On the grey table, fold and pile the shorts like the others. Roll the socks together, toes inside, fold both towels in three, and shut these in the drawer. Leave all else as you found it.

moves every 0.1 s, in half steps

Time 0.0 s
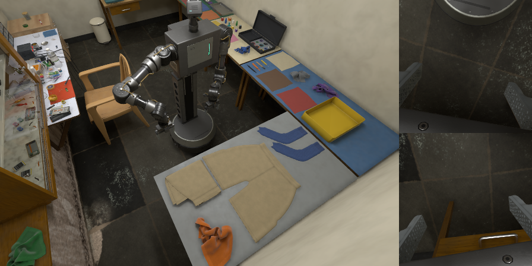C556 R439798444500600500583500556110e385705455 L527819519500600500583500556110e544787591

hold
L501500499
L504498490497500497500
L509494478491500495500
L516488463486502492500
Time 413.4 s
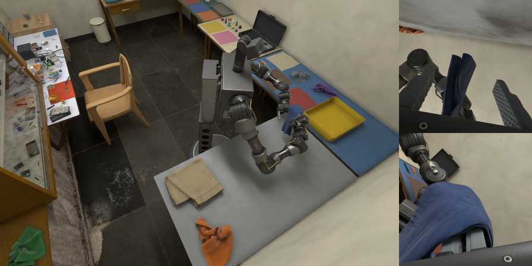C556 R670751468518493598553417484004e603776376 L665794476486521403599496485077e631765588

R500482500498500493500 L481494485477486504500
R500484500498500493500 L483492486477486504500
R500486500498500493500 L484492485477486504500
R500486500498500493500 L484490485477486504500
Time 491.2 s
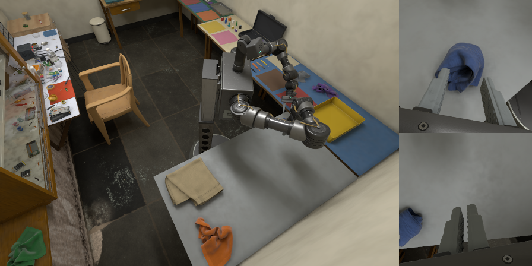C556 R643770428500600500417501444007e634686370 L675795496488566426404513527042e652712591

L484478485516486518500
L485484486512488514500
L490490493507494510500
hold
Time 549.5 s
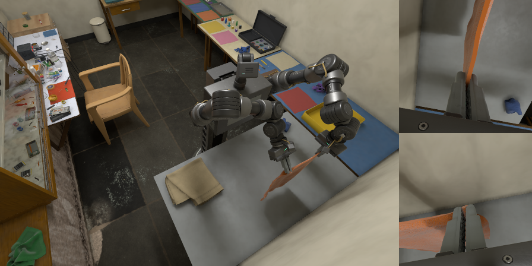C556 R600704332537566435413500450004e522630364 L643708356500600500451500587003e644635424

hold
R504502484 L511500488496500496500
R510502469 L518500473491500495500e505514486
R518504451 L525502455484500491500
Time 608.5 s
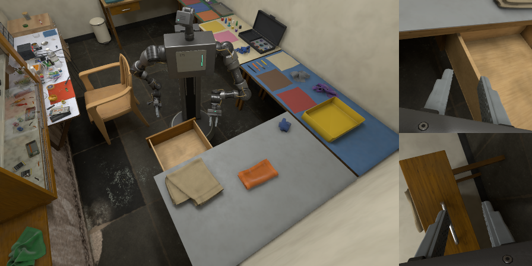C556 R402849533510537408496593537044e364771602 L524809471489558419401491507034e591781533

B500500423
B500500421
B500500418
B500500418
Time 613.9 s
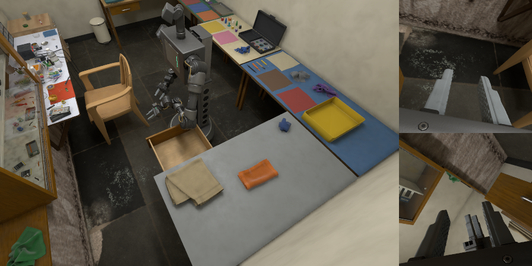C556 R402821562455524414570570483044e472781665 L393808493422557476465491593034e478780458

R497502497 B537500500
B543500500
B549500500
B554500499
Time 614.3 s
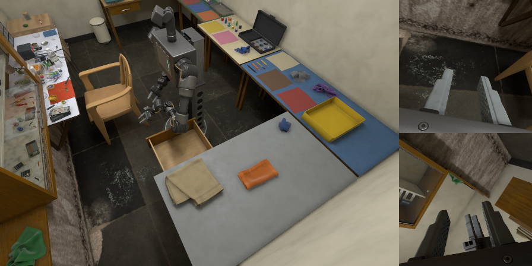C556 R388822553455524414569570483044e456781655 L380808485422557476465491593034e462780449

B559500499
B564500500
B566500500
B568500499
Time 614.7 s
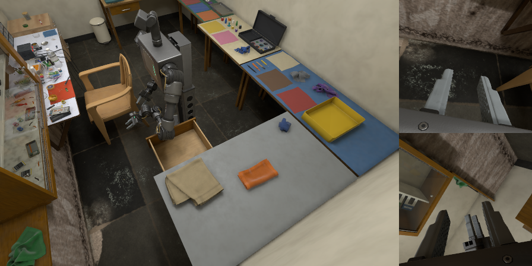C556 R362822537455524414570570483044e433781641 L353809469422558476465491593034e438780434

B571500499
B572500500
B569500500
B567500500
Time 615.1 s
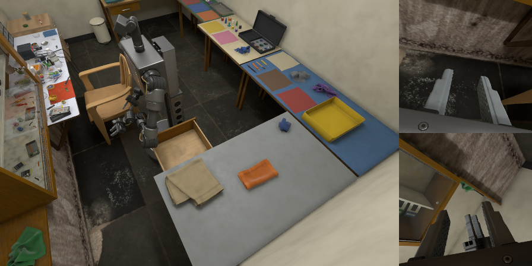C556 R336822521455524414570570483044e407781624 L327809453422558476465491593034e412780418

B566500499
B563500499
B558500499
B553500500
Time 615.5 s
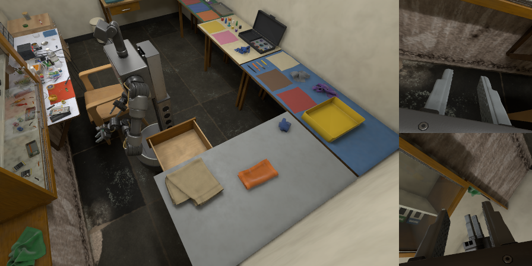C556 R312822507455524414570570483044e383781610 L303809439422558476465491593034e388780404

B547500500
B540500500
B533500500
B526500500
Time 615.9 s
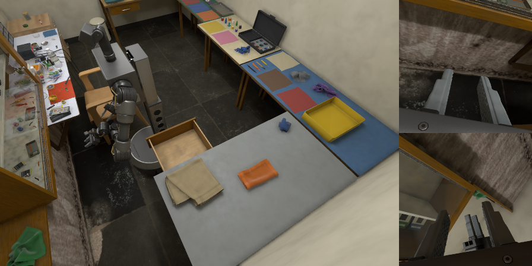C556 R297822498455524414570570483044e368781601 L288809429422558476465491593034e372780394

B518500500
B510500500
B504500502
B503500508
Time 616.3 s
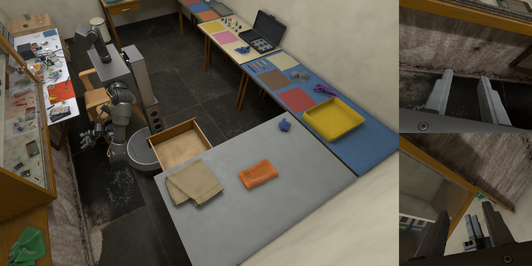C556 R292822495455524414570570483044e363781598 L283809427422558476465491593034e368780392

B506500517
B510500527
B514500536
L500500497 B518501544
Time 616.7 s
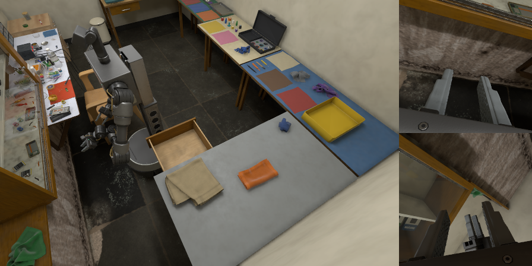C556 R291822487462524411571570488044e353781595 L287809418424558470458491590034e374780390

L501500499 B521501552
B523501558
B526501564
R500500497 L501500499 B528502570
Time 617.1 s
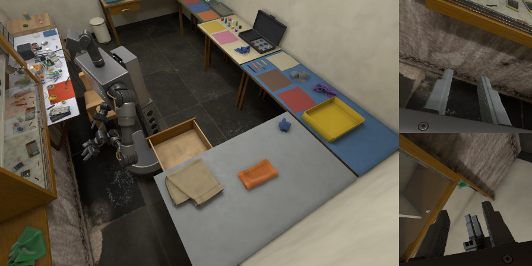C556 R288822469477524406572570501044e331781586 L296809400430558457443491582034e387780387

B530502576
B531502578
B532502578
B532503581
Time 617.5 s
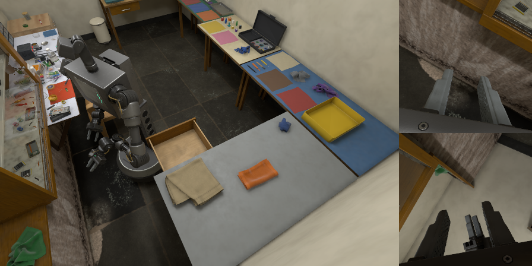C556 R290822443500524403569570517044e305781567 L314809378442558442426491566034e406780387

B532503582
B531503577
B531502574
B530502572
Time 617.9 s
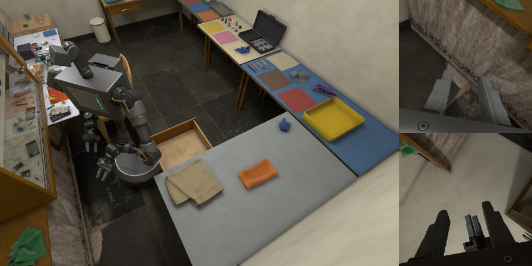C556 R299822418524524406563570534044e283781542 L338808361458558430412491546034e424780391

B527502568
B525502563
B522502555
B520502549
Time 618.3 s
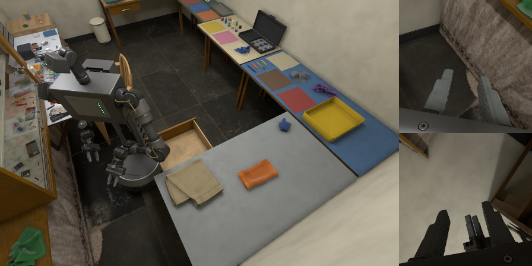C556 R310822400542524412555570546044e270781518 L359809352472558423404491528034e438780398

R499500501 B516501540
L499500501 B513501532
B509501523
B506501514
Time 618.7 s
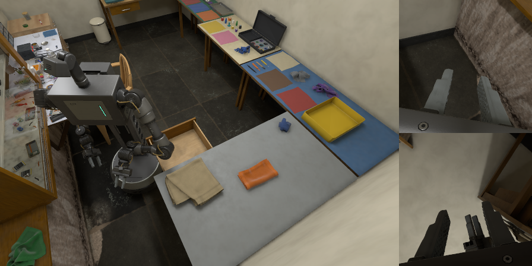C556 R317822391550524417550570551044e265781505 L371809348480558421402491518034e444780403

L497498500 B502501506
R499500501
hold
hold
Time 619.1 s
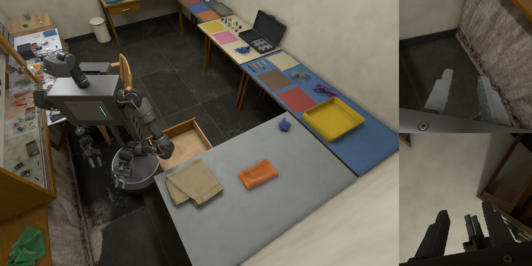C556 R317822391551524418550570551044e264781504 L371808348481558420402491517034e444781403

hold
B500500500
B504500501
B515500506
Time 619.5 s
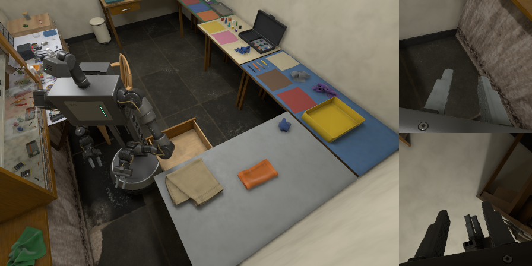C556 R317822390551524418550570551044e264781503 L372808348481557420402491517034e445781403

B530500510
B543500512
B552500515
B558501519
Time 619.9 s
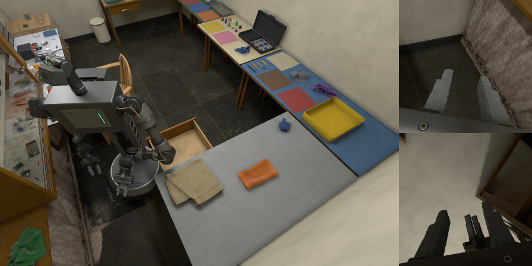C556 R322822372555524420547570554044e263781482 L378808332485557420401491512034e448781391

B558501521
L501500501 B556501520
B549500517
B538500513
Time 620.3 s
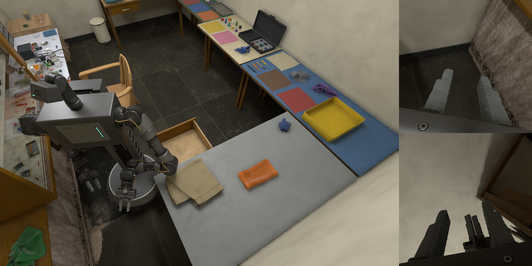C556 R328822349560524423544570556044e263781454 L386809313489558419401491507034e454780374

B524500510
B510500504
B503500495
B504500482
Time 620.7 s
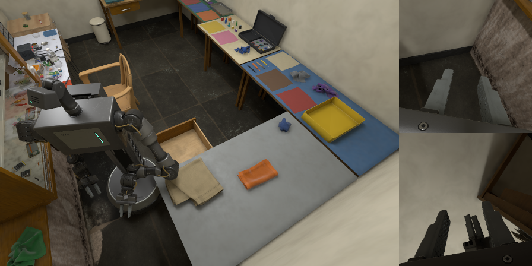C556 R330822340561524424543570557044e264781446 L389808305490558419401491506034e455780368

B508499467
R498502496 L497502494 B511499453
B514499442
B516499435
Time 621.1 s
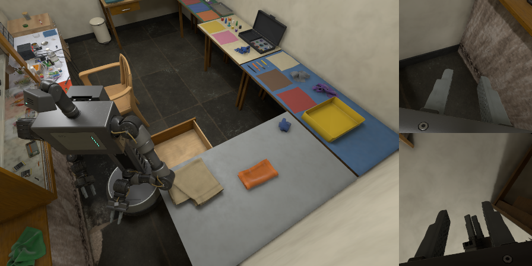C556 R320822338550524417551570551044e269781452 L374809295480558421402491519034e447781349

B517499429
L499500499 B518498426
B518498428
B517499432
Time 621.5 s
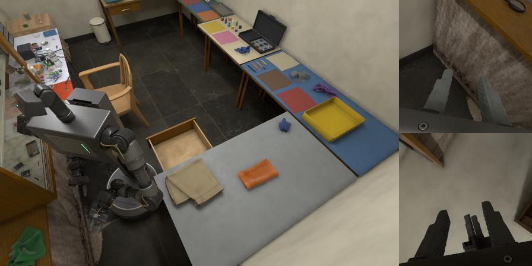C556 R304822337531524408560570538044e279781460 L347809283463558427409491539034e430781320

B515499439
B512499448
L501500501 B509499461
B507499474
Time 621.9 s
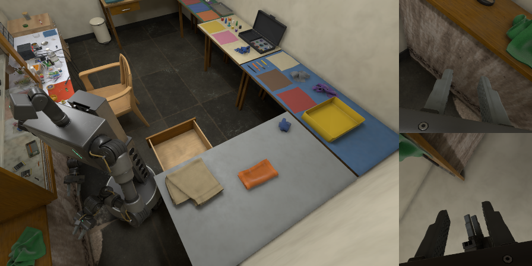C556 R292822339515524404566570528044e287781464 L326809279452558434416491554034e414781302

B503499488
R501500499 L503500500
hold
hold
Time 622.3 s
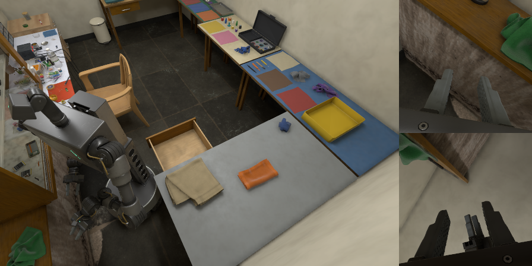C556 R291822339513524404566570527044e288781464 L323809279450558435417491555034e412781299

hold
hold
hold
hold
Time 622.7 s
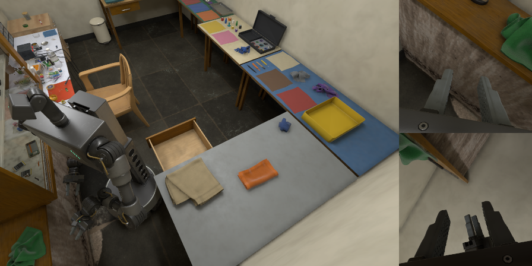C556 R291822339513524404566570527044e288781464 L323809278450558435417491555034e412781299

B500500500
L493498499499500501500
L484494496497502503500
L470486494494506503500
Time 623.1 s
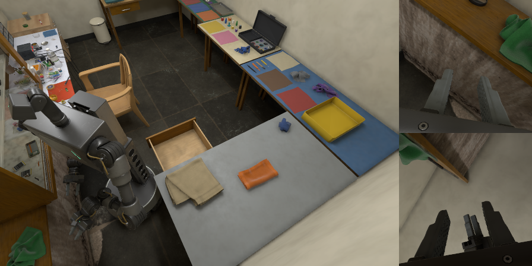C556 R291822339513524404566570527044e288781464 L322808278450556435418491556034e412781299

L456480491492508506500e484494488
L440476491490510507500e480494486
L429474491486514509500e474490481
L418470494486518509500e470484477
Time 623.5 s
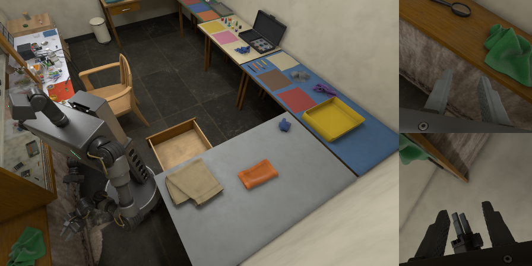C556 R291822339513524404566570527044e288781464 L311804276443549434422492562034e407779296

L408470499486520509500e465482473
L404470500488522510500e462478470
L398476506489526509500e459474467
L396482509492528506500
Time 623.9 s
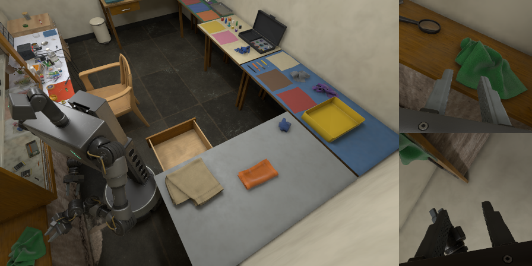C556 R291822339513524404566570527044e288781464 L292798276431540440432494573034e399775291

L398490512493530502500
L406498513497530497500
L413508514501528493500e451458465
L422518509505526489500e448454465
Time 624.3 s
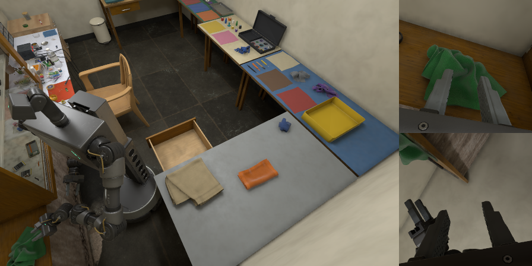C556 R291822339513524404566570527044e288781464 L274797277421538451446496584034e389769284

L435526505507524484500e448452468
L452530499509522478500e451450470
L467534491512516476500e452448472
L480534484513510471500e453448475
